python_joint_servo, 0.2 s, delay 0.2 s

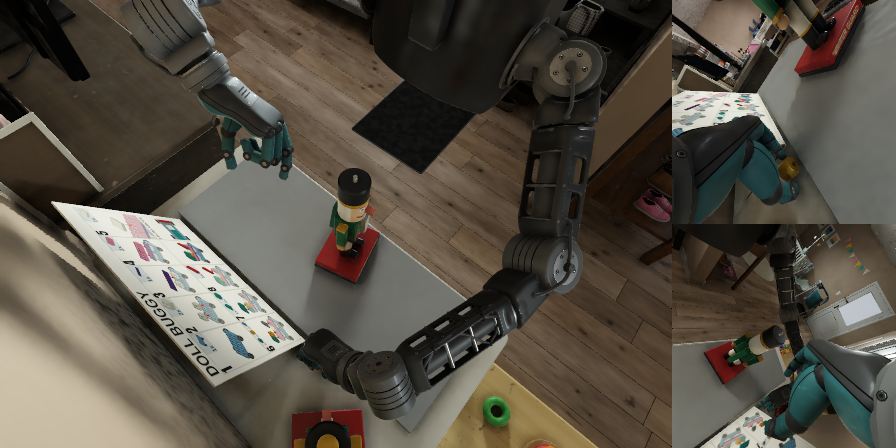R joints 96 32 -72 89 118 -77 -67, 523 -16 334, 32 17 -93, -50 87 -2, 45, tips 15 6 124, 15 88 125, 6 43 74, -10 40 66. L joints 49 33 -41 67 89 -75 -91, 640 209 17, 30 -10 -95, 15 99 -5, 23, tips 15 -21 124, 15 -73 126, 6 -44 75, -10 -40 66. Torso joints 303. Base. Camera 716 308 817, -36 -31 -88, -67 74 2
right.servo_j([1.670, 0.557, -1.254, 1.552, 2.051, -1.342, -1.169])
right.gripper.move(0.045)
right.move_thumb(0.015, 0.006, 0.124)
right.move_index(0.015, 0.088, 0.125)
right.move_middle(0.006, 0.043, 0.074)
right.move_ring(-0.010, 0.040, 0.066)
left.servo_j([0.856, 0.578, -0.714, 1.167, 1.549, -1.302, -1.591])
left.gripper.move(0.023)
left.move_thumb(0.015, -0.021, 0.124)
left.move_index(0.015, -0.073, 0.126)
left.move_middle(0.006, -0.044, 0.075)
left.move_ring(-0.010, -0.040, 0.066)
torso.move(0.303)
base.move(0.000, 0.000, 0.000)

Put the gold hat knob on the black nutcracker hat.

right.move_thumb(0.015, 0.005, 0.124)
right.move_index(0.015, 0.089, 0.125)
right.move_middle(0.006, 0.043, 0.073)
left.gripper.move(0.011)
left.move_thumb(0.015, -0.028, 0.124)
left.move_index(0.015, -0.063, 0.126)
